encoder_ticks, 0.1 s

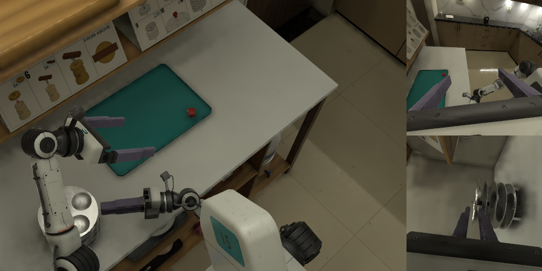R joints 12 10 -21 106 -107 38 38, 533 41 907, 55 84 0, 0 0 -100, 23. L joints 105 3 -32 38 107 -104 153, 497 -48 1280, -20 -84 -50, -96 7 27, 128. Torso joints 282. Base. Camera -70 395 2466, 33 -41 -85, -68 -73 10
2182,2165,1808,3250,836,2482,2482,23,3246,2082,1682,2485,3268,860,3790,128,282,0,0,2048

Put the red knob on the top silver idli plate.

2177,2217,1839,3310,817,2520,2542,46,3247,2082,1682,2484,3268,860,3790,128,282,0,0,2048
